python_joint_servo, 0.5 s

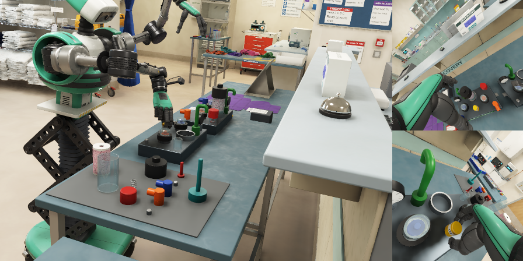R joints 101 18 -105 110 72 -108 147, 416 -47 85, -1 -1 -100, 55 -84 0, 39, tips 16 21 124, 24 75 126, 6 75 126, -10 41 58, -22 40 52. L joints 117 60 -59 107 87 -109 44, 426 252 447, 0 1 -100, -100 0 0, 96, tips 15 12 123, 21 -106 124, 4 -106 125, -13 -107 122, -28 -104 102. Torso joints 273. Base. Camera 819 -1459 575, -18 93 -33, 97 21 8
right.servo_j([1.771, 0.315, -1.832, 1.914, 1.254, -1.879, 2.558])
right.gripper.move(0.039)
right.move_thumb(0.016, 0.021, 0.124)
right.move_index(0.024, 0.075, 0.126)
right.move_middle(0.006, 0.075, 0.126)
right.move_ring(-0.010, 0.041, 0.058)
right.move_little(-0.022, 0.040, 0.052)
left.servo_j([2.038, 1.048, -1.034, 1.862, 1.518, -1.897, 0.766])
left.gripper.move(0.096)
left.move_thumb(0.015, 0.012, 0.123)
left.move_index(0.021, -0.106, 0.124)
left.move_middle(0.004, -0.106, 0.125)
left.move_ring(-0.013, -0.107, 0.122)
left.move_little(-0.028, -0.104, 0.102)
torso.move(0.273)
base.move(0.000, 0.000, 0.000)

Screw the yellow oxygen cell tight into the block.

right.servo_j([1.888, 0.403, -1.940, 2.079, 1.133, -1.665, 2.297])
right.gripper.move(0.042)
right.move_thumb(0.015, 0.018, 0.124)
right.move_index(0.023, 0.076, 0.125)
right.move_ring(-0.010, 0.040, 0.064)
right.move_little(-0.021, 0.039, 0.060)
left.servo_j([2.039, 1.046, -1.035, 1.862, 1.518, -1.898, 0.768])
